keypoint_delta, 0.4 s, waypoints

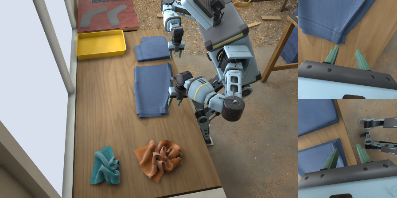R 193 1113 1396, 2 100 0, 100 -2 9, 54. L 152 1110 940, -20 98 -4, 97 20 17, 49. Base. Camera 1198, 0 75 66, 100 0 0

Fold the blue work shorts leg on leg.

R485502494506499519492500480 L471499494504497486516506527
